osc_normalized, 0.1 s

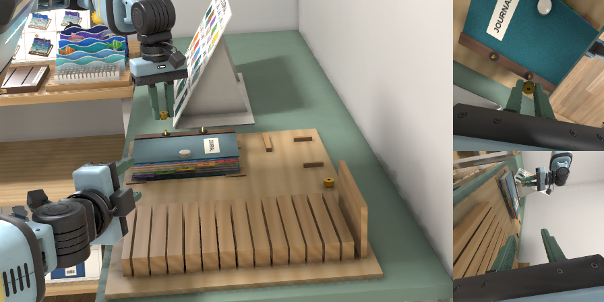R 334 -125 145, 36 93 -8, -8 12 99, 45. L 375 321 96, 1 0 -100, -96 -30 -1, 20. Base. Camera 446 -1199 628, 4 92 -38, 100 -6 -5

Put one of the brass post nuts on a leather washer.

[0.000, 0.000, 0.000, 0.000, 0.000, 0.000, 0.18, -0.005, -0.001, 0.001, 0.000, 0.000, 0.000, 1.00, 0.000, 0.000, 0.000]
